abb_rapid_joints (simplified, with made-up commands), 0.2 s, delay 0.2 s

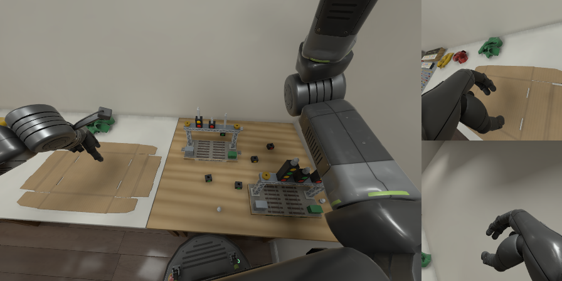R joints 97 14 -19 109 54 -94 31, 435 -32 627, 54 49 -69, 55 41 73, 31, tips 14 23 124, 24 70 125, 6 70 125, -10 40 66, -22 39 59. L joints 79 63 -70 125 51 -98 85, 454 300 188, -1 1 -100, -86 -51 1, 50, tips 15 -14 125, 24 -79 125, 7 -80 125, -10 -40 66, -21 -39 60. Torso joints 258. Base. Head -11 46. Camera 106 -14 583, 63 -13 -76, -19 -98 1
T_ROB_R: MoveAbsJ [96.9,13.7,-18.9,108.9,53.7,-94.2,30.9], v10, fine, tool0;
T_ROB_R: g_MoveTo 31.4;
T_ROB_R: Set_thumb [14.4,23.5,124.4];
T_ROB_R: Set_index [23.6,69.7,125.3];
T_ROB_R: Set_middle [6.4,70.1,125.5];
T_ROB_R: Set_ring [-10.2,39.8,66.1];
T_ROB_R: Set_little [-21.7,38.9,59.5];
T_ROB_L: MoveAbsJ [79.0,63.2,-70.4,124.6,50.7,-97.8,84.7], v10, fine, tool0;
T_ROB_L: g_MoveTo 50.1;
T_ROB_L: Set_thumb [14.8,-14.3,124.8];
T_ROB_L: Set_index [23.9,-79.3,125.5];
T_ROB_L: Set_middle [6.7,-79.6,125.0];
T_ROB_L: Set_ring [-9.8,-40.4,66.2];
T_ROB_L: Set_little [-21.4,-39.5,59.7];
Set_torso [258.0];
Set_base [0.0,0.0,0.0];
Set_head [-11.0,45.6];

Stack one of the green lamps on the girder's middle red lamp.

T_ROB_R: MoveAbsJ [97.0,13.7,-18.9,108.8,53.7,-94.2,31.0], v10, fine, tool0;
T_ROB_R: g_MoveTo 31.7;
T_ROB_R: Set_thumb [14.5,23.4,124.4];
T_ROB_R: Set_index [23.6,70.2,125.3];
T_ROB_R: Set_ring [-10.3,39.9,66.1];
T_ROB_R: Set_little [-21.2,39.4,59.2];
T_ROB_L: MoveAbsJ [74.8,50.5,-74.0,129.2,44.2,-102.2,92.1], v300, fine, tool0;
T_ROB_L: g_MoveTo 49.8;
T_ROB_L: Set_thumb [14.9,-14.8,124.8];
T_ROB_L: Set_index [23.9,-78.8,125.5];
T_ROB_L: Set_middle [6.7,-79.7,125.0];
T_ROB_L: Set_ring [-9.9,-40.0,65.6];
T_ROB_L: Set_little [-21.2,-39.5,59.7];
Set_base [-0.1,0.0,0.0];
